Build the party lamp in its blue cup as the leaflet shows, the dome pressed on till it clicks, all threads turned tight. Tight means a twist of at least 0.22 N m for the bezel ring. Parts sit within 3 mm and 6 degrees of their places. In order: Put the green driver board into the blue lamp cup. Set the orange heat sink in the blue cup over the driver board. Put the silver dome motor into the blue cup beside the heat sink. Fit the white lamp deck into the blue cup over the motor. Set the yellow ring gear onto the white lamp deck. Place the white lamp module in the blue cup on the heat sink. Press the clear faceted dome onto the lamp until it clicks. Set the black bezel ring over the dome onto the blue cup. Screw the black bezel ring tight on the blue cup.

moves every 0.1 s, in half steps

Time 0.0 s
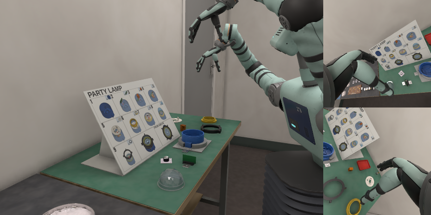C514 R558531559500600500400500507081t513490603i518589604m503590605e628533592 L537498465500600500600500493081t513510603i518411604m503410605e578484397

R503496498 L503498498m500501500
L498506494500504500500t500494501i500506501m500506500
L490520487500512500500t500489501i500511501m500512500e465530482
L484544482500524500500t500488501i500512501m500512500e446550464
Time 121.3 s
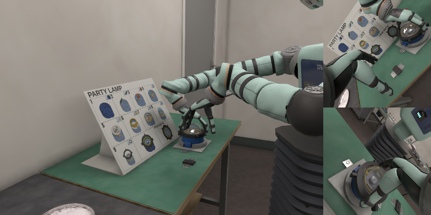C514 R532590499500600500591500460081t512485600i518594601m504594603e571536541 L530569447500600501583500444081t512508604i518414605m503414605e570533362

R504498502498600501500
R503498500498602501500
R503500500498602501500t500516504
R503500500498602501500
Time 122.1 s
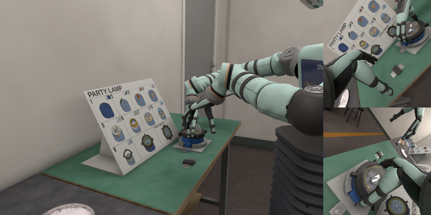C514 R532590499500600501463501407081t513485601i519594601m504594603e590537571 L530569447500600501583500444081t512508604i518414605m503414605e570533362

R502502499498600501500
R503500498500600500500
R502500499501600502500
R502500499501602502500
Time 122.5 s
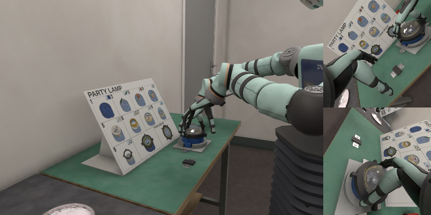C514 R532590499501600500409501458081t513485601i518594601m503594603e591538572 L530569447500600500583500444081t512508604i518414605m503414605e570533362

R500500500501602502500
R500500500501602502500
R500500500503602500500
R500500500503580500500
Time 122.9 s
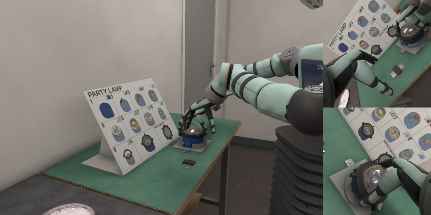C514 R532590499501600499406501534081t513485601i518594601m504594603e584544560 L530569447500600500583500444081t512508604i518414605m503414605e570533362

R500500500503544500500t499515504m501491502
R502500499503518500500
hold
R503500500
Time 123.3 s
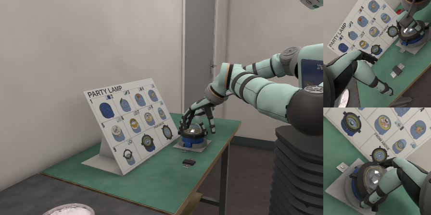C514 R531590499500600500415500553081t512484601i518593601m504593604e581545555 L530569447500600500583500444081t512508604i518414605m503414605e570533362

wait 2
R503498500t501508502i499494502m500496501
R503496500t501500500i500500501m500499500
R502492499t500499499i500501499m500501499
R500488500500498500500t500498499i500501499m500501499
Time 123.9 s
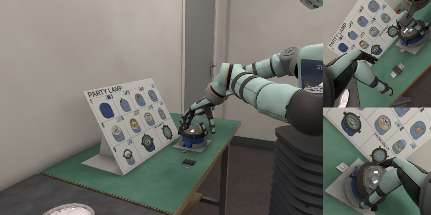C514 R531590499500600500415500552081t512483600i518595601m504595603e581544555 L530569447500600500583500444081t512508604i518414605m503414605e570533362

R500482500500494500500t500498498i500501498m500502498
R503480500500488500500t499497498i500503498m500503498
R504484499500476500500t497495497i500504497m500506496
R503488500500462500500t500497498
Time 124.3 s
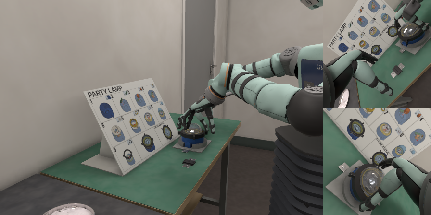C514 R531587498500600501408500540081t511479597i518598598m504599600e581543558 L530569447500600501583500444081t512508604i518414605m503414605e570533362

R503494500500434500500
R506498501499408498500t502500500i499502500
R504496502497398500500
R504496502498396501500
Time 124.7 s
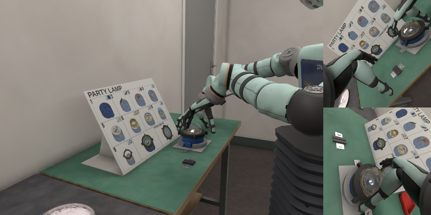C514 R532586499501600501404501473081t512478597i518601598m504601598e590541569 L530569447500600500583500444081t512508604i518414605m503414605e570533362

R504496502498394501500
R503496500497394500500
R501496502497396500500
R500496503497396500500
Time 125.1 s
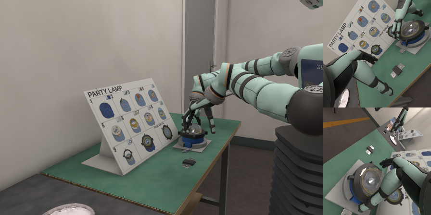C514 R532586499500600502453501412081t512478597i517600598m504601598e592537573 L530569447500600500583500444081t512508604i518414605m503414605e570533362

R500496500499396498500
R502496499499396498500
R502496499499396498500
R502496499499394498500
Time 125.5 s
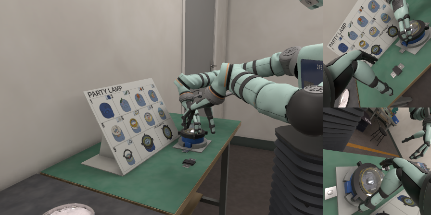C514 R532587500499600500529501404081t512478597i517600598m504601598e584539564 L530569447500600500583500444081t512508604i518414605m503414605e570533362

R502498499500394497500
R502500499502400499500
R504508499502420499500
R504514499502444499500
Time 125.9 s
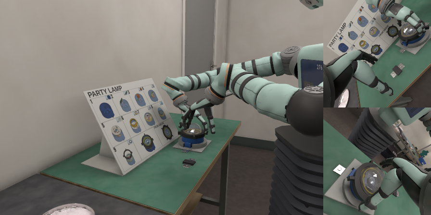C514 R532588499500600499582499443081t512478597i517600598m504601598e574537548 L530569447500600500583500444081t512508604i518414605m503414605e570533362

R503514500503468500500
R503510500503484500500
hold
R503498500
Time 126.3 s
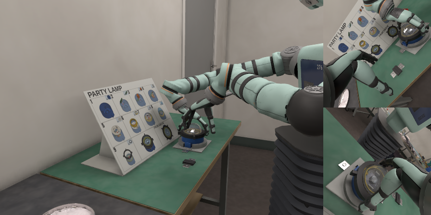C514 R532590499500600500588500453081t512478597i517600598m504601598e572538543 L530569447500600500583500444081t512508604i518414605m503414605e570533362

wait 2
Rt500505503i500492504m500495503
R503496500
Ri500493504m500495503
Ri501500500m500496503
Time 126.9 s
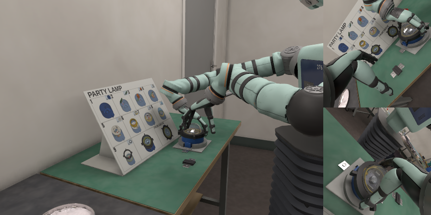C514 R532590499500600500588500453081t512482599i518595601m504596601e572538543 L530569447500600500583500444081t512508604i518414605m503414605e570533362

R501498502t500497498m500496503
R501500502500504500500m500495503
R503498500500522500500t500502500i500495502m500499500
R503498500500546500500t501510504i499490504m500496500
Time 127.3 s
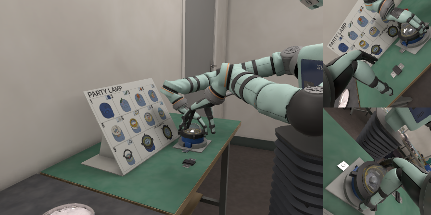C514 R532590499500600500585500447081t512480598i519596601m504594604e573538544 L530569447500600501583500444081t512508604i518414605m503414605e570533362

R503498500500574500500t501518506i499486505m499494500
R503498500498592501500t501518505i499486504m499493501
R503498500498600501500t500518505i499486504m500493501
R503500500500602500500i499486504
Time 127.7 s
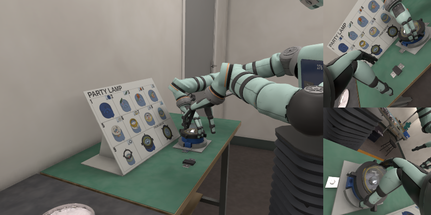C514 R532590499500600501536501407081t513484600i518593602m503593603e582542559 L530569447500600500583500444081t512508604i518414605m503414605e570533362

R503500500500602500500t499518504m500493501e548496564
R503500500498602501500
R502500499498600501500
R502500499498600501500t500516504m501491502
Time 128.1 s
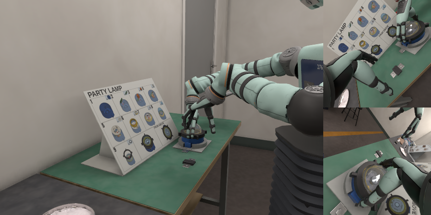C514 R532590499501600502461502408081t512485601i519594602m503593603e591539571 L530569447500600500583500444081t512508604i518414605m503414605e570533362

R502500499498600501500e516502513
R502500499498602501500
R502500499498602501500
R502500499501602502500
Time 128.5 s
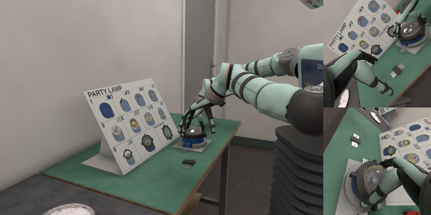C514 R532591499501600500408501461081t512485601i519594602m504593603e592541571 L530569447500600500583500444081t512508604i518414605m503414605e570533362

R500500497501602502500
R499500498501596502500
R500500500501572502500
R502500499501546502500
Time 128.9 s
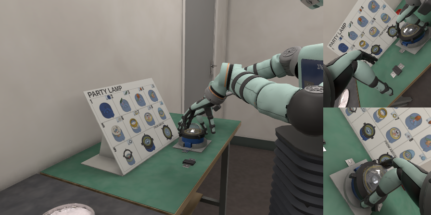C514 R532591499501600499404501527081t511484601i519593602m504593603e586546561 L530569447500600500583500444081t512508604i518414605m503414605e570533363

R502500499501536502500t503516504i498485504
R501500502503534500500
R501500502503534500500t506516504m499491502
R500500500500534500500
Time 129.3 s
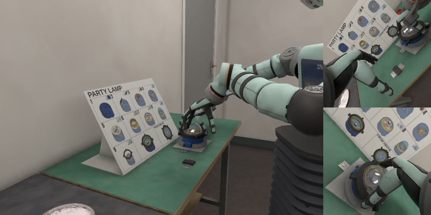C514 R532591499500600500413500550081t509485600i520593602m505593603e582547556 L530569447500600500583500444081t512508604i518414605m503414605e570533362

R500500500500534500500
R501500502501532502500t507515504i496486504
R501500502501526502500
R503496500500498500500t509515504m497490501
